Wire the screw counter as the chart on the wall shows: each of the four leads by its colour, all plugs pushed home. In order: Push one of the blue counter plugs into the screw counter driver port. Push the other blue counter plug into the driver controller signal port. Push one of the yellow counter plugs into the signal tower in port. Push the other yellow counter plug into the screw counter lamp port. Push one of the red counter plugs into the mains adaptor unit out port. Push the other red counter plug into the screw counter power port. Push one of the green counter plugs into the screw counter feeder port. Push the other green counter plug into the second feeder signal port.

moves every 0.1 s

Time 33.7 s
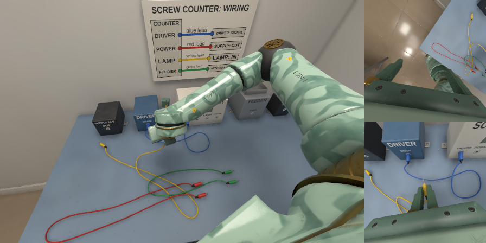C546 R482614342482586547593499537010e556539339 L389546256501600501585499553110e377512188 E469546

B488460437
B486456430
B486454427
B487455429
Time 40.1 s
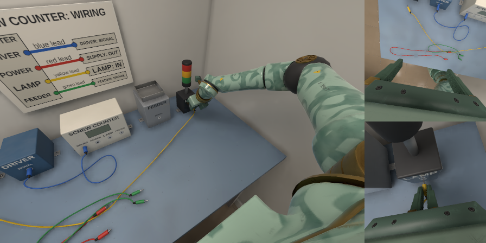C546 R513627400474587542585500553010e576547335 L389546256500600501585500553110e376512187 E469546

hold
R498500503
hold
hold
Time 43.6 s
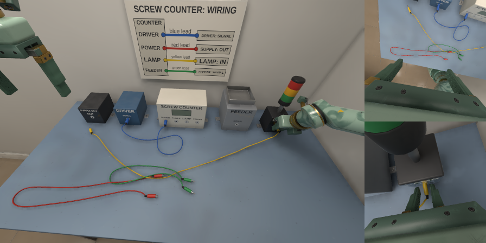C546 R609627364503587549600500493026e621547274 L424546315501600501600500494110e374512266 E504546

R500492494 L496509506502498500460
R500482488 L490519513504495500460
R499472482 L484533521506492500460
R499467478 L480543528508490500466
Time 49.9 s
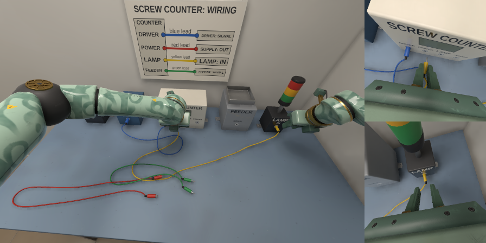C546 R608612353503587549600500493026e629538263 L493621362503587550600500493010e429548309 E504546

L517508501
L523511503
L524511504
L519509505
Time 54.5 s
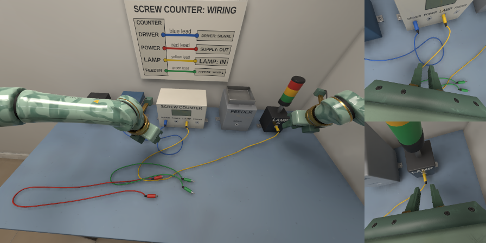C546 R608612353503587549600500493026e629538263 L471615337523592532582500443016e397543298 E504546

L445507461496526503500
L446508462496525503500
L447509462496525504500
L449509463496524504500
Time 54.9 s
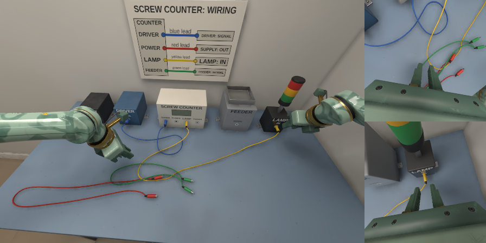C546 R608612353503587549600500493026e629539263 L450618322527594519557500418016e377543279 E504546

L451510465497524504500
L452513466497523504500
L454515468498522504500
L461514473498518503500
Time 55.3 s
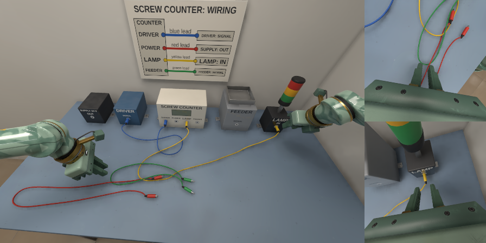C546 R608612353503587549600500493026e629539263 L431623308527596508528501404016e367543261 E504546

L471512479499513502500
L482509487499508502500
L492504494
hold
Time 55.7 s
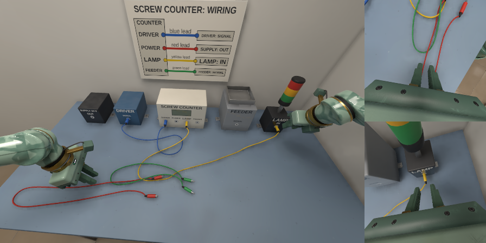C546 R608612353503587549600500493026e629538263 L424626304526597505518500402016e364544254 E504546

hold
hold
L500509500500501500500
L500518501
L500522501
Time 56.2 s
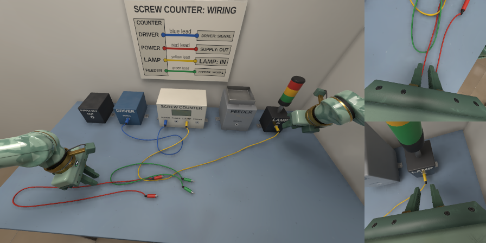C546 R608612353503587549600500493026e629539263 L424630304526597504518500402016e365545256 E504546

L500520501
L500516499
L500512499
L499506499
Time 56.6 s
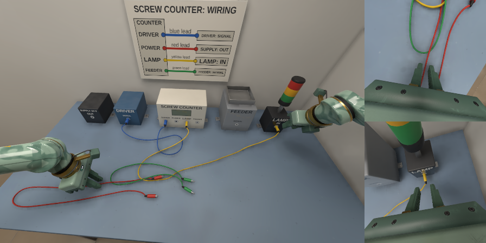C546 R608612353503587549600500493026e629538263 L424637304526597504518500402016e366547258 E504546

hold
hold
hold
L500499500500500500484
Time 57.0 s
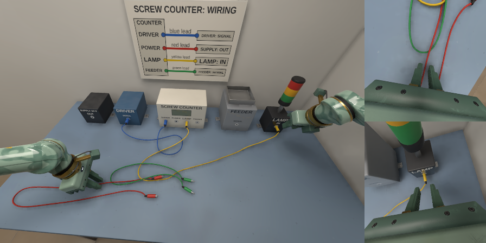C546 R608612353503587549600500493026e629539263 L424638304526597504518500402016e366547258 E504546

hold
hold
L500500500
hold
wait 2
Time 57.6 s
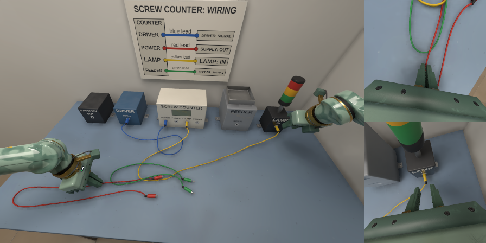C546 R608612353503587549600500493026e629538263 L424638304526597504518500402003e366547258 E504546

L491497499
L480495499
L473495499500501500500
L472495500500502500500
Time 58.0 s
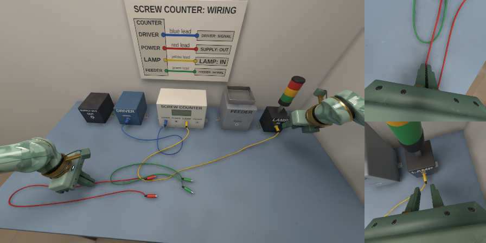C546 R608612353503587550600500493026e629539263 L416636304526597504517500401003e365546254 E504546

L470495504500505500500
L469496508500508500500
L468497510500510501500
L468497512500511501500
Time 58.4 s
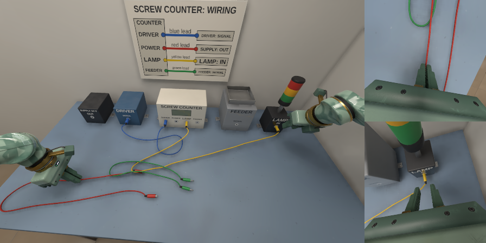C546 R608612353503587549600500493026e629538263 L403634307526597501505500400003e363544250 E504546

L467497514500512501500
L468498516500511500500
L469499517500510500500e503499513
L469500518500509500500e505499517
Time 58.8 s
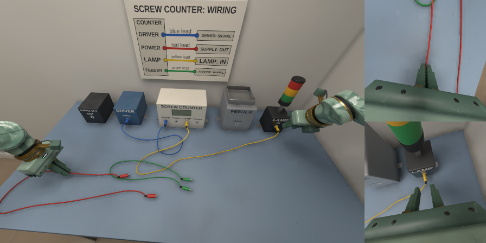C546 R608612353503587549600500493026e629538263 L390634314526596497489500401003e364544253 E504546

L469500520500509501500
L469501519500509501500
L469501519500508501500
L469501519500508501500
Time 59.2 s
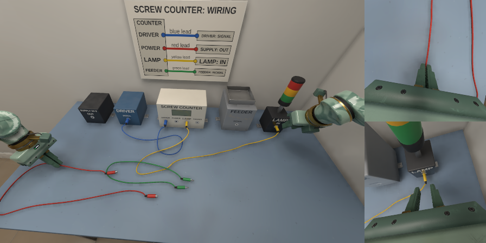C546 R608612353503587549600500493026e629539263 L377634322525596494477500403003e367546261 E504546

L470501520500508501500
L470502519500508501500
L476505516500506500500
L483507512501504500500
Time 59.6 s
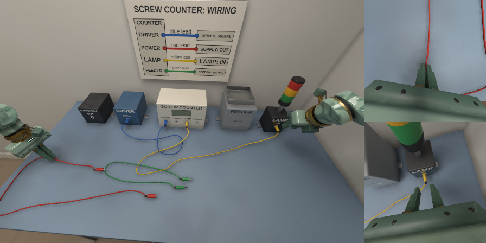C546 R608612353503587549600500493026e629539263 L366636329525596491467500405003e373550272 E504546

L491505506501502501500
hold
hold
hold
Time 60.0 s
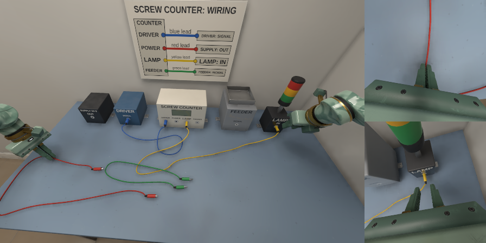C546 R608612353503587549600500493026e629539263 L365637331524597491466500406003e375552274 E504546

L499500500500500500523
hold
hold
hold
L501497499
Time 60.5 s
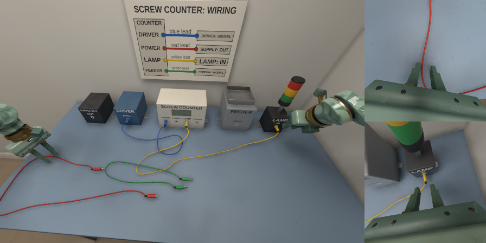C546 R608612353503587549600500493026e629539263 L365637331524597491466500406026e375552275 E504546

L505488499
L511476498500499499500
L524468495499496497500e487478483
L537465491498493495500
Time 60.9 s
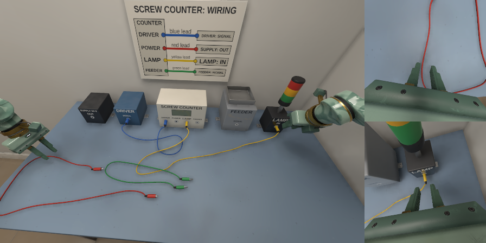C546 R608612353503587549600500493026e629539263 L370629330526596492468500405026e371546270 E504546

L550471487498489493500
L557479485498487491500
L560487484498486490500
L560493484498486490500
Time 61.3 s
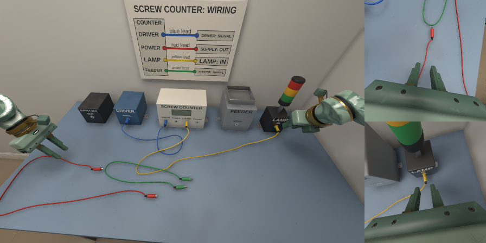C546 R608612353503587550600500493026e629538263 L391619324537593495485501401026e366542260 E504546

L557502485498486490500
L552508486499487490500
L540511489500490492500
L527509492500493495500
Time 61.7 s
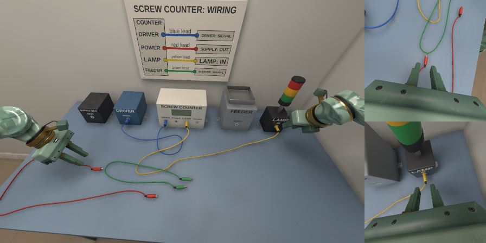C546 R608612353503587549600500493026e629538263 L412622319548588501502500400026e365543256 E504546

L514505496
L505502498
L501500499500500499500
hold
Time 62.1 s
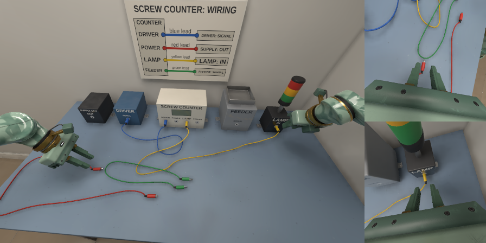C546 R608612353503587549600500493026e629538263 L416623318550587502505500400026e365544256 E504546

hold
L501511501e502500506
L502522501e504502511
L502526501e505505513
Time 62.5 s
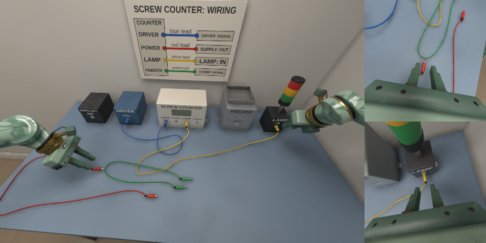C546 R608612353503587550600500493026e629538263 L416628319550587503505500400026e366544258 E504546

L502525500
L501520500
L500515499
L500508499
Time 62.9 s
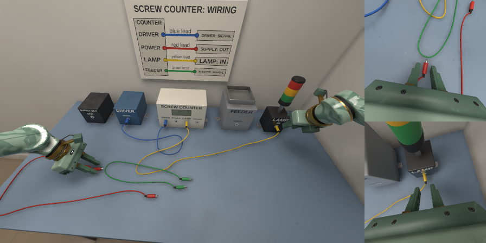C546 R608612353503587549600500493026e629538263 L417636319550586502505500400026e368547262 E504546

hold
hold
L500499500501500500474
hold
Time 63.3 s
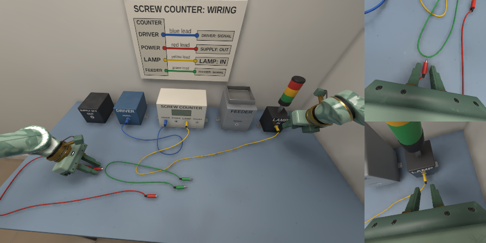C546 R608612353503587549600500493026e629538263 L417637319550587503505500400011e368547262 E504546

L500500500500500500500
hold
hold
hold
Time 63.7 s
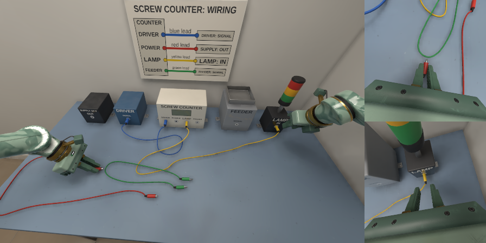C546 R608612353503587549600500493026e629538263 L417637319550586503505500400010e368547262 E504546

L500486500
L500471501500498500500
L498459509500492500500
L496456518500485500500
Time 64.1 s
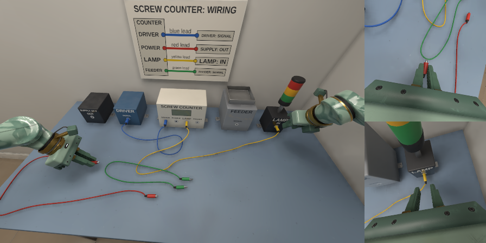C546 R608612353503587550600500493026e629538263 L416625321549587507513500401010e366544258 E504546

L494466530500476500500
L493481538500469500500
L491490543500465500500e504495512
L490493544501464500500e505493514
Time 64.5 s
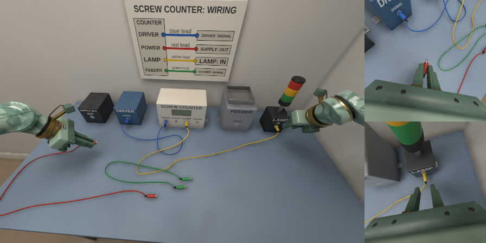C546 R608612353503587549600500493026e629539263 L413617337542587527554499416010e366542258 E504546

L491495543501465501500
L491499542501465501500
L491502541501466501500
L490504540501467500500
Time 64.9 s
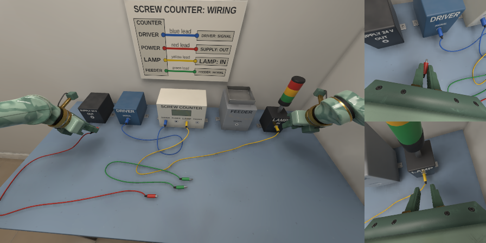C546 R608612353503587549600500493026e629539263 L409617354524587543588500452010e370540267 E504546

L490507539501468500500
L491511535501470501500
L494511528501476501500
L496508519500483501500
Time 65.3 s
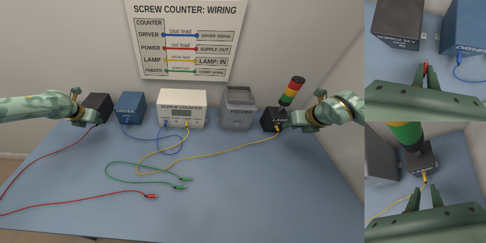C546 R608612353503587549600500493026e629538263 L406621367507587549599499488010e377541279 E504546

L497504510500491501500
hold
hold
hold
hold
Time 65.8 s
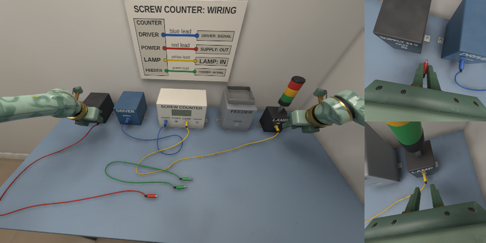C546 R608612353503587549600500493026e629538263 L405621369503587550600500493010e379541282 E504546

L489504501e500500500
L477508504e500502500
L469510506
L468511507
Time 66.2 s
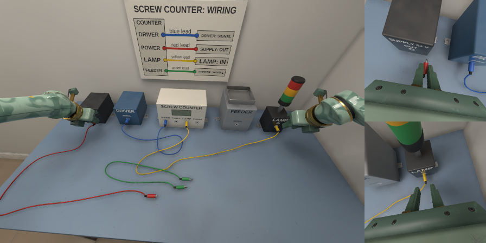C546 R608612353503587549600500493026e629539263 L398624371504587549600500493010e379542282 E504546

L474509509
L482508509
L491504506
hold
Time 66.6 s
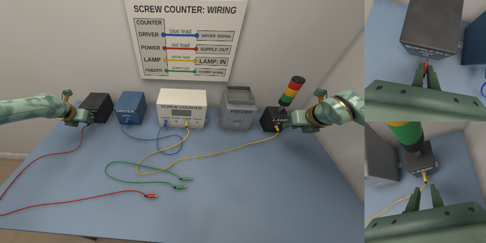C546 R608612353503587549600500493026e629538263 L389628374504587549600500493010e380546283 E504546

hold
hold
hold
L498499504
L497498508
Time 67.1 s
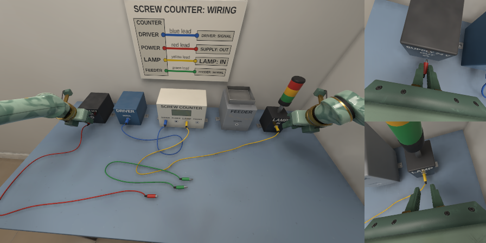C546 R608612353503587549600500493026e629538263 L389628375503587550600500493010e381546283 E504546

L498499509
L500499508
L501500506
hold
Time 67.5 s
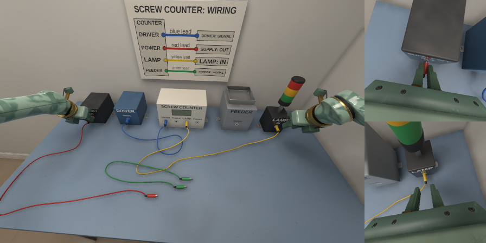C546 R608612353503587550600500493026e629539263 L389627377503587549600500493010e383547286 E504546

hold
L500499508499499500500
L501499512
L501499512500500500500
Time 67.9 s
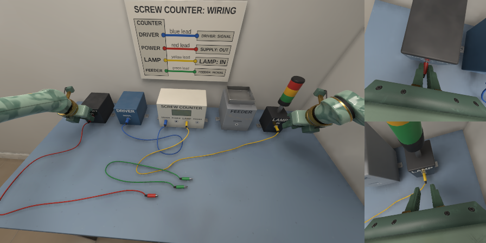C546 R608612353503587550600500493026e629539263 L389627379503588547600500494010e385548288 E504546

L500500507501500500500
L500500503
L500500499
L500500498
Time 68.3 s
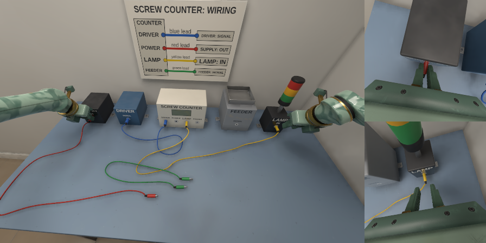C546 R608612353503587550600500493026e629539263 L389627378503588547600500494010e384548287 E504546

hold
hold
L501499499500500500517
hold
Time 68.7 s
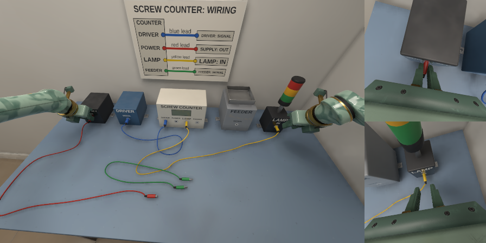C546 R608612353503587549600500493026e629538263 L389627378503588548600500494025e384548287 E504546

L500499499
hold
L500498498
L499488492
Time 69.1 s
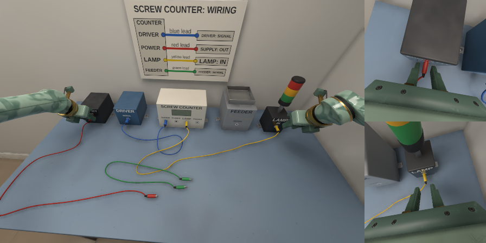C546 R608612353503587549600500493026e629538263 L389627378503588548600500494027e384547286 E504546

L499477484500501500500
L503468474500503500500e477477475
L511467465500506499500e475477469
L526476459499513499500e476486464
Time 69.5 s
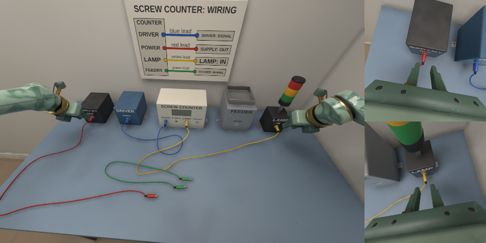C546 R608612353503587549600500493026e629538263 L390616368505588548599500490027e375539276 E504546

L539488455499520500500e481497469
L547497455500524500500e486500475
L551501455500526499500
L552502455500526499500
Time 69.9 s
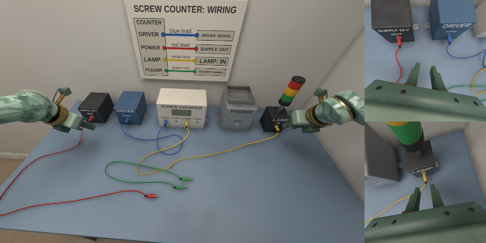C546 R608612353503587549600500493026e629538263 L408613350519587545591501460027e368538265 E504546

L552503454500527499500
L552503454499527499500
L553503454499527499500
L552503455500526499500
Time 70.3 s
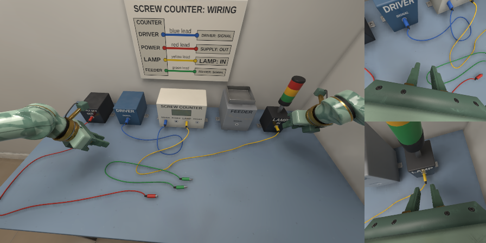C546 R608612353503587549600500493026e629538263 L429614332534587535570501429027e367540261 E504546

L551504455500526499500
L551504455499526499500e506498515
L550505456499525499500
L547507458500524499500
